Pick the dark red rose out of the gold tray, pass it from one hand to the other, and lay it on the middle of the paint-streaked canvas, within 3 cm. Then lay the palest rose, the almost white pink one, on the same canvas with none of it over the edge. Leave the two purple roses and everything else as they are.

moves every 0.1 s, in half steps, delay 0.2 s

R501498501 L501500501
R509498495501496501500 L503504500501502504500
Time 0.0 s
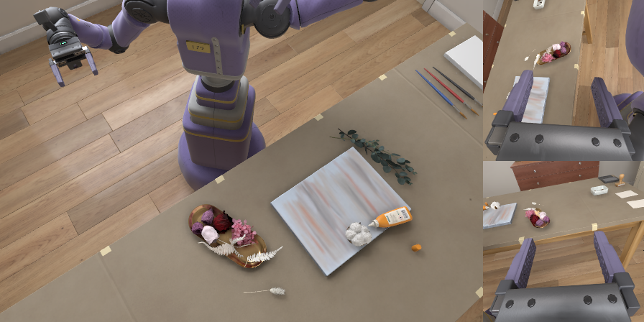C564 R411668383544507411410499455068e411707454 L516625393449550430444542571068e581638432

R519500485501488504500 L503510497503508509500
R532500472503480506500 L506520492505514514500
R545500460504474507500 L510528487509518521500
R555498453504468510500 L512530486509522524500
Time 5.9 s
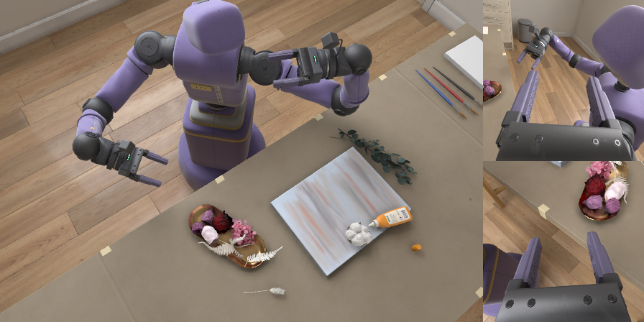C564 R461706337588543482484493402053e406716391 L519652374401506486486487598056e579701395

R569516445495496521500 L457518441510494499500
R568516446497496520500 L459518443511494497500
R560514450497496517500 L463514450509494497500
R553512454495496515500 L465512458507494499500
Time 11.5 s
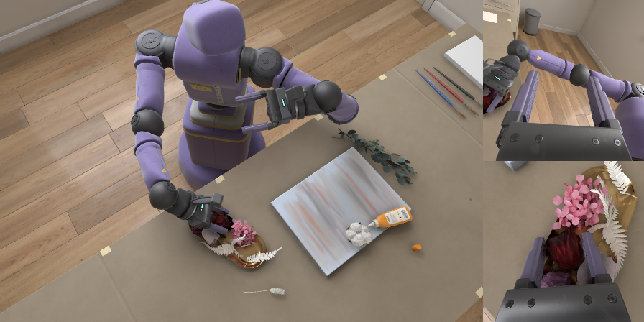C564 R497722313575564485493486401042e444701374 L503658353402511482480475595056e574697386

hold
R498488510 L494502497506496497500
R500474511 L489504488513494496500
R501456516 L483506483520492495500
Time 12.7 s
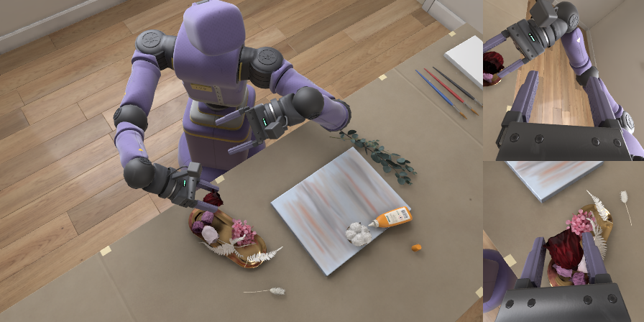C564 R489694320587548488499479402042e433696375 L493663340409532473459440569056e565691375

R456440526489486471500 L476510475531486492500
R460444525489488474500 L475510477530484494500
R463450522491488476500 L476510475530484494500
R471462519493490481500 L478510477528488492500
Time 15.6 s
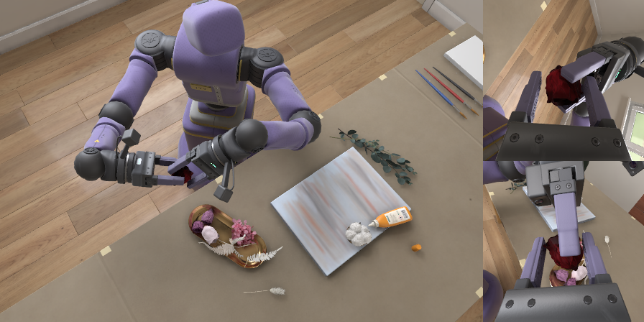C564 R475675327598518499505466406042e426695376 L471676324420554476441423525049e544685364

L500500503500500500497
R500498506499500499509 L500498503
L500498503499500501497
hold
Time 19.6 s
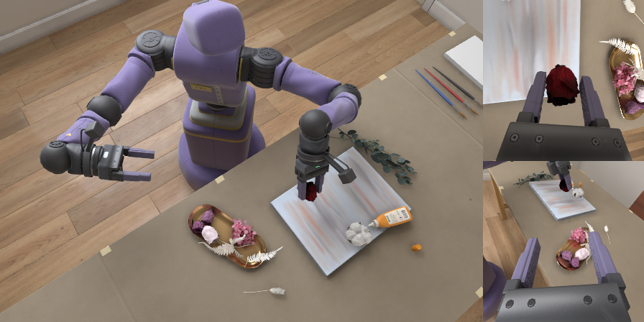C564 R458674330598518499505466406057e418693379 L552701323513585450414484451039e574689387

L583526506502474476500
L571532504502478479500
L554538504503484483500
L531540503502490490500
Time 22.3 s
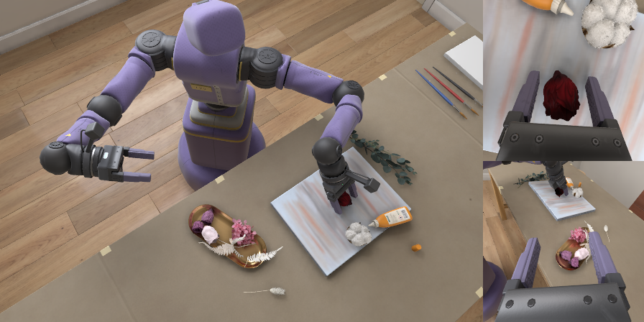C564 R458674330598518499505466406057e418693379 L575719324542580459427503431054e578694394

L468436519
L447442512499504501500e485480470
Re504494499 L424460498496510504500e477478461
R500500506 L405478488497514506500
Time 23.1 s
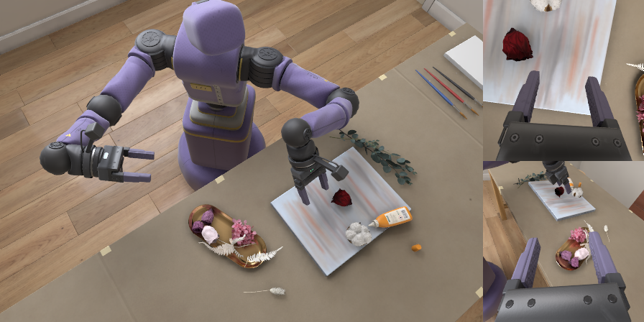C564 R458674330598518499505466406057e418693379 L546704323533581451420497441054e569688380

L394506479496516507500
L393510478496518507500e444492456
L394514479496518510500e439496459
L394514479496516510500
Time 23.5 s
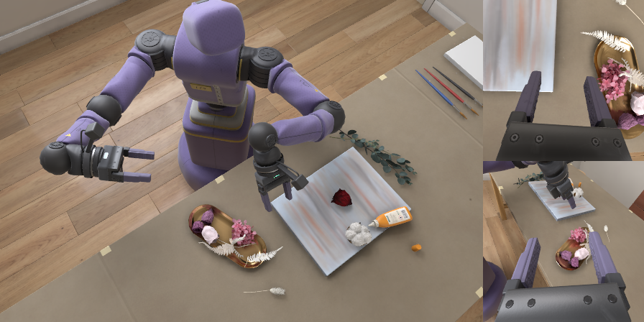C564 R458674330598518499505466406057e418693379 L522706318523581446413492451050e558687370

L396516478496516507500
L400518480496516507500
L406520482496516507500
L422516486496514507500
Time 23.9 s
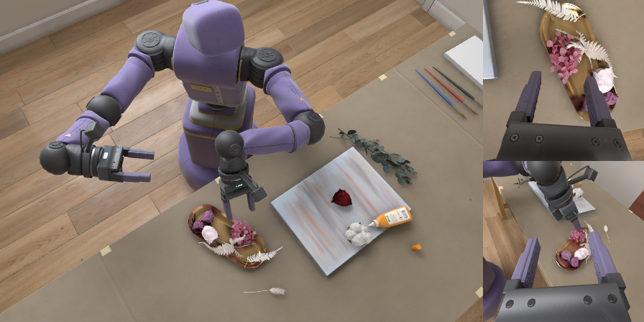C564 R457674330598518499505466406057e418693379 L500710313511581442409486462050e544687363

L444512490497510506500
L468506495
L487502498499502501500
hold
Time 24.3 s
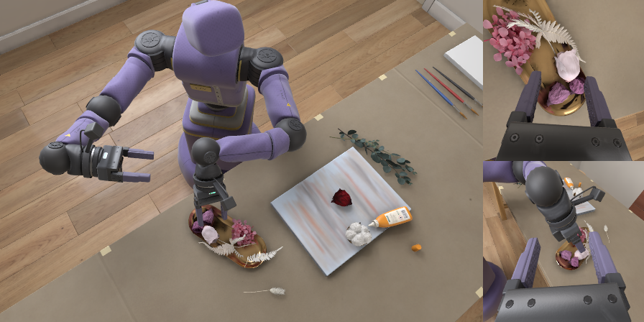C564 R457674330598518499505466406057e418693379 L486713311505580440407482469050e535689360

hold
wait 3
L503500503
hold
hold
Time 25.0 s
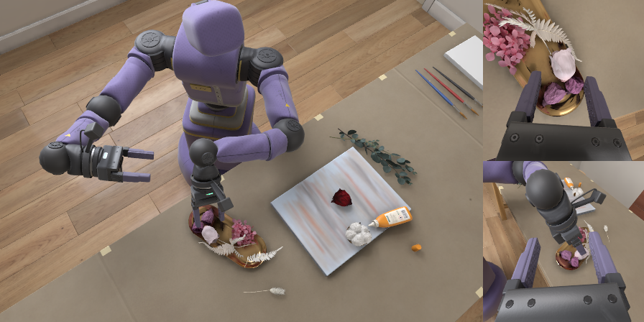C564 R457674330598518499505466406057e418693379 L486713310504580440407481469050e535689360

hold
L502512493
L502524482
L502532479
L502530479
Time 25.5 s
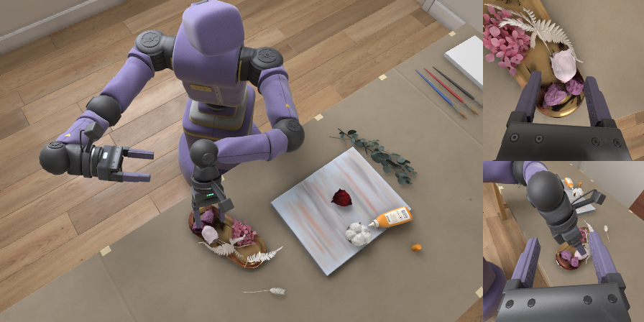C564 R457674330598518499505466406057e418693379 L486715309504580440407482469050e534690360

L503526483
L503520486
L502514490
L502510496
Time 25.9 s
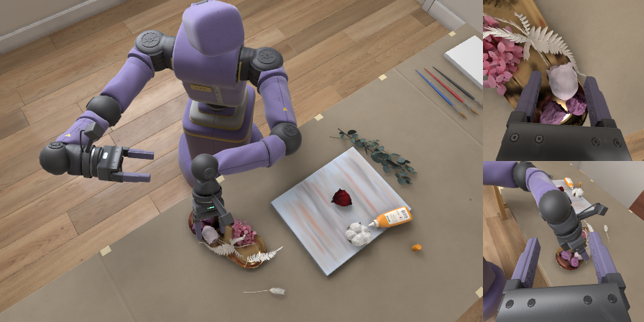C564 R457674330598518499505466406057e418693379 L487722304504580440407482469050e533694360

L500504500
hold
hold
L501498504500500500497
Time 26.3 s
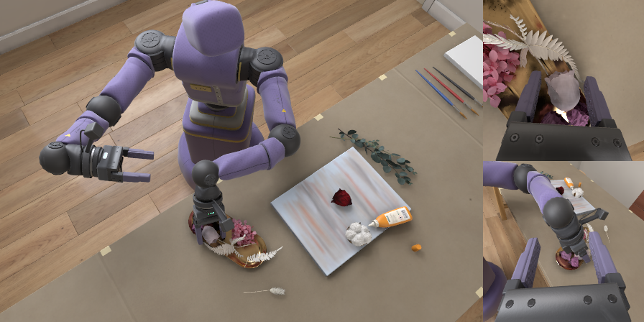C564 R457674330598518499505466406057e418693379 L487724302504580440407481469050e533694360

hold
hold
L501498501500500500497
hold
L500498503500500500497
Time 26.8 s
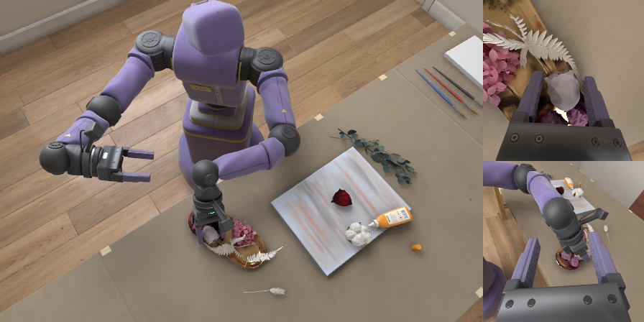C564 R457674330598518499505466406057e418693379 L487724302504580440407482469044e533694360

hold
L501498504499500501497
hold
hold
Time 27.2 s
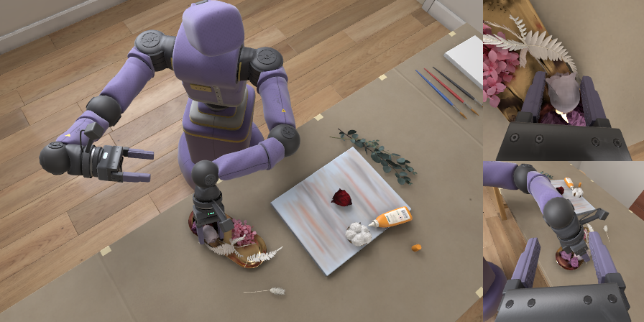C564 R457674330598518499505466406057e418693379 L487724302504580440407482469040e533694360

hold
hold
hold
L501500501500500500497
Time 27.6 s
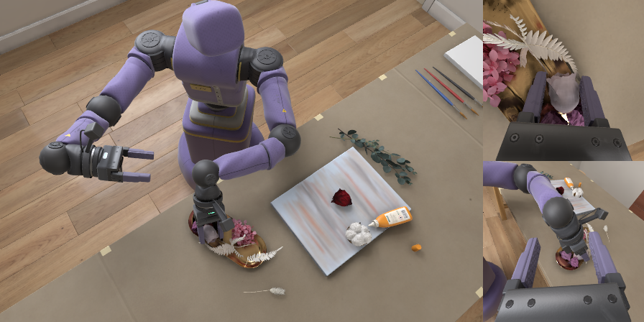C564 R457674330598518499505466406057e418693379 L487724303504580439407481469039e533694360

L501500501500500500496
L500498503500500500509
L500498503500500500497
L501498504500500500496
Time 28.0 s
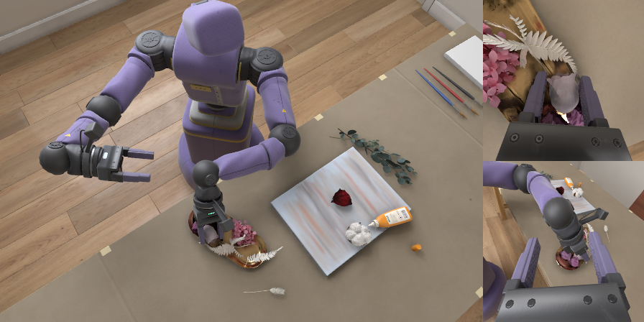C564 R457674330598518499505466406057e418693379 L487724302504580440407481469037e533694360

hold
L500498503500500500509
L500498503500500500509
L501498501500500500497
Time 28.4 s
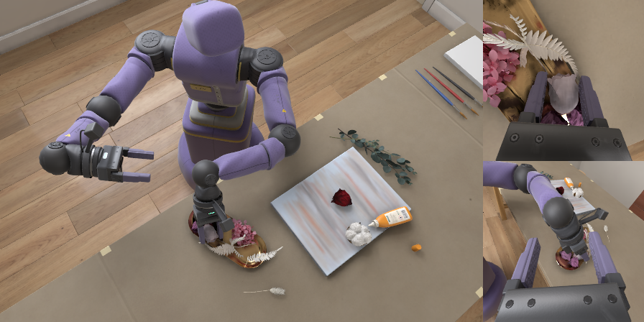C564 R457674330598518499505466406057e418693379 L487724302504580440407481469036e533694360

hold
L501500504500500500509
L501500504500500500509
L501498504500500500509
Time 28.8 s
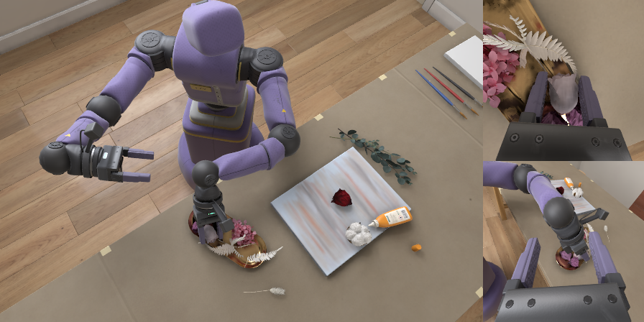C564 R457674330598518499505466406057e418693379 L487724302504580440407481469035e533694360

hold
hold
L501496501
L501494501
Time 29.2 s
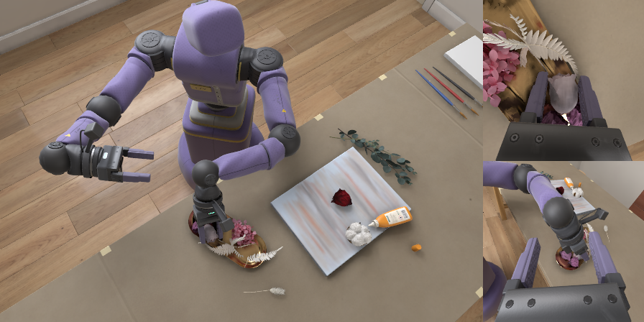C564 R457674330598518499505466406057e418693379 L487724303504580440407481469035e533694360

L500494503
L500492503
L503490503
L503490503
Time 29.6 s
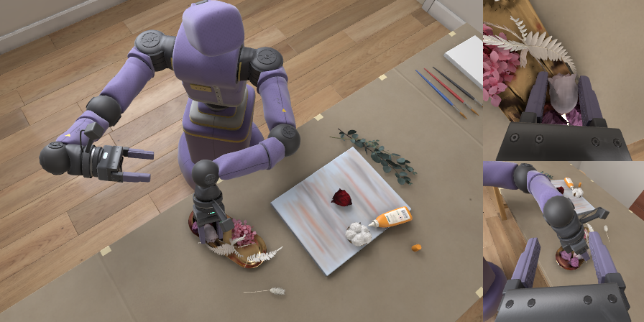C564 R457674330598518499505466406057e418693379 L487723302504580440407481469035e533694360

L503492503
L501492501
L501492501
L503490503
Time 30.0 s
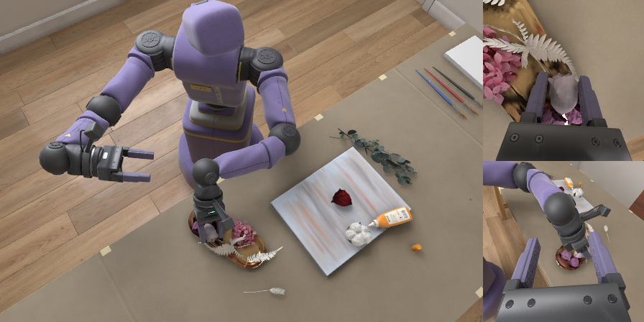C564 R457674330598518499505466406057e418693379 L487721302504580440407481469035e533693360

L504488502
L504482502
L509466497
L518452496
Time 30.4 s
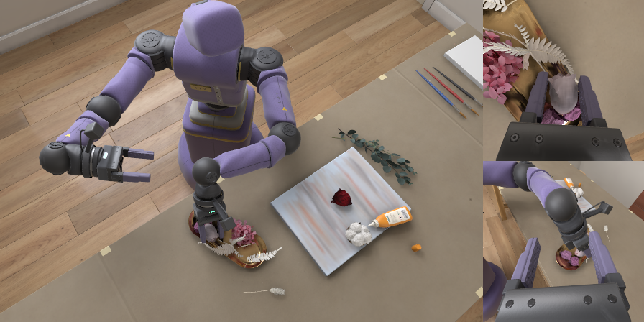C564 R457674330598518499505466406057e418693379 L487718302504580440407481469035e533692360

L544454505497498500500
L570462516497496500500
L589476523499494499500
L597492529497494497500
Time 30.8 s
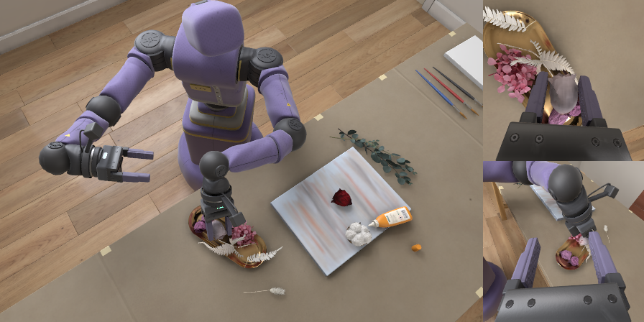C564 R457674330598518499505466406057e418693379 L497709302505579439407481468035e540688362

L601500530496494498500e578506536
L603500532497492497500
L601498533499492499500
L600500532499492499500
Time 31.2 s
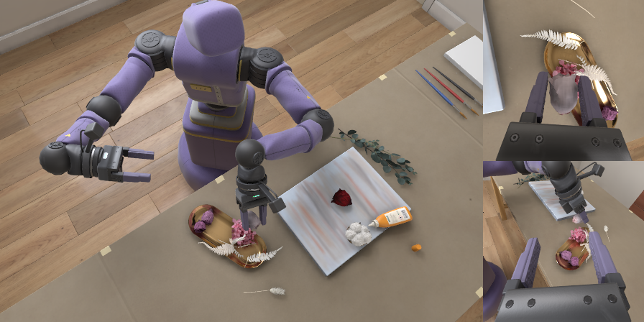C564 R457674330598518499505466406057e418693379 L519708308509577437408481464035e558689370

L601500530496492498500
L598500530497494497500
L584508527497494497500
L566520523499494499500
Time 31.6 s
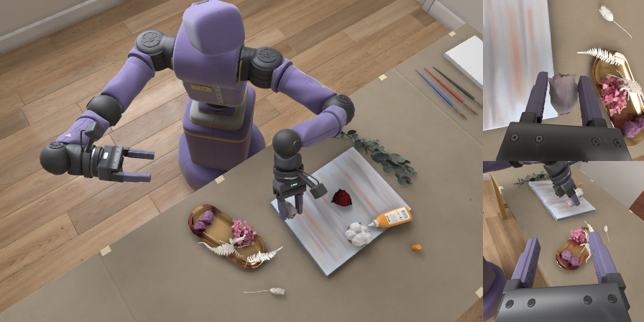C564 R458674330598518499505466406057e418693379 L541708314513575435410481460035e572692383

L544530516499496499500
L524536510
L511534506
L504528504
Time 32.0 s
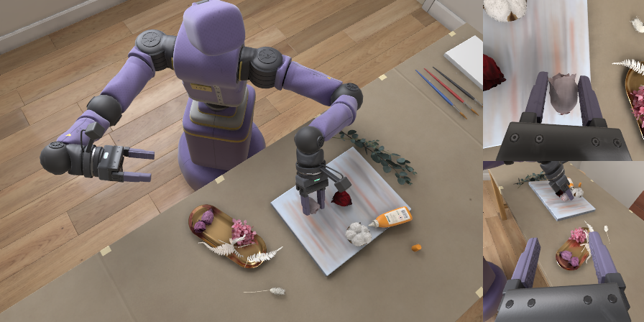C564 R458674330598518499505466406057e418693379 L552714318515574435411481458035e577694392

L500522503
L499514501
L499506501
hold
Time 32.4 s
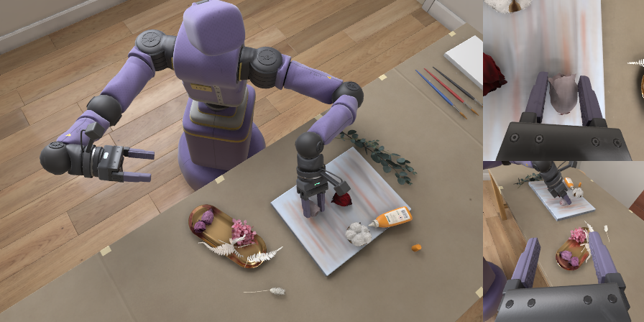C564 R458674330598518499505466406057e418693379 L553720318515574435411481458035e578695394

L498498504
hold
L499498501500500500515
L499498501
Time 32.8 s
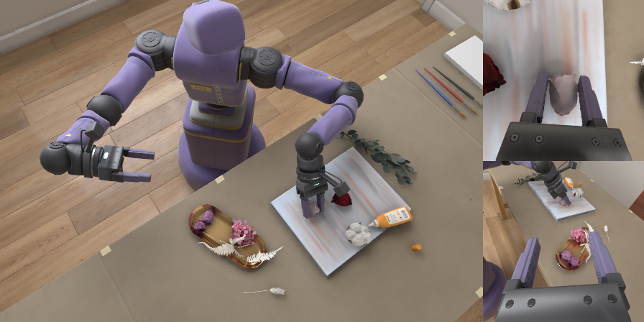C564 R458674330598518499505466406057e418693379 L553720318515574435411481458035e578695394

hold
hold
L498496504
L497484511
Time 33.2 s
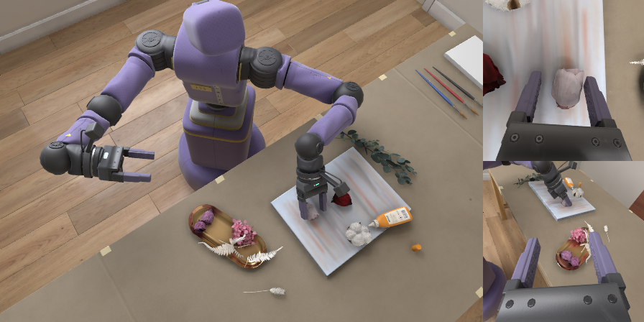C564 R458674330598518499505466406057e418693379 L552720318515574435411481458050e578695394

L495468518
L494454525
L491444531
L491440534
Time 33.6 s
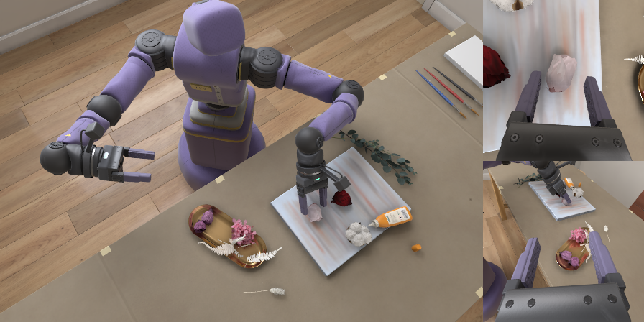C564 R458674330598518499505466406057e418693379 L552714321515574435411481458050e579694395

L492444532
L492456524
L494468517
L497482511
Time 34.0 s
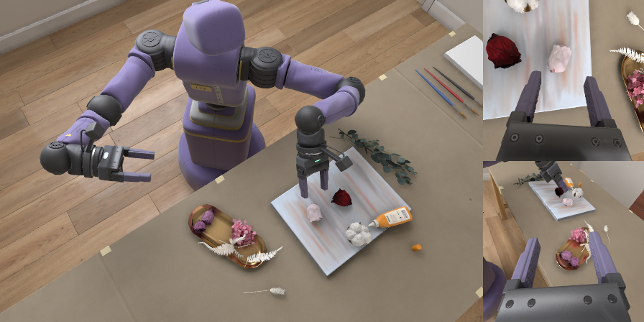C564 R458674330598518499505466406057e418693379 L550702327515574435411481458050e578692394

hold
L499498501
hold
hold
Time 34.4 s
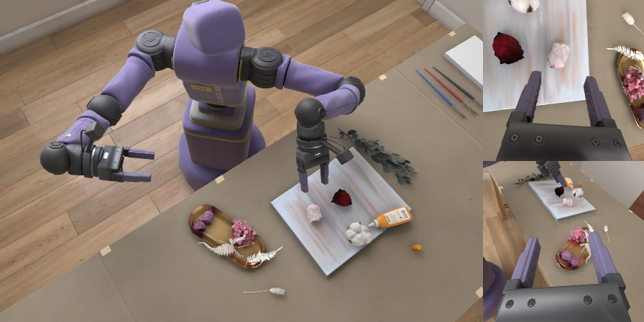C564 R458674330598518499505466406057e418693379 L550700328515574435411481458050e578692394

hold
hold
hold
hold
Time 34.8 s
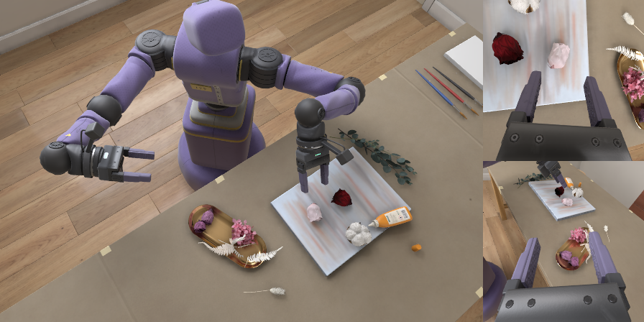C564 R458674330598518499505466406057e418693379 L550700328515574435411481458050e578692394

hold
hold
hold
hold
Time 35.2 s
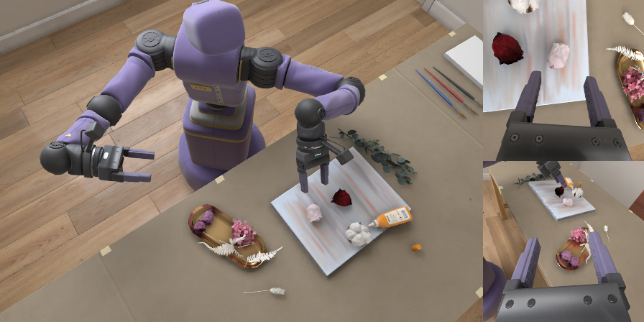C564 R458674330598518499505466406057e418693379 L550700328515574435411481458050e578692394

done
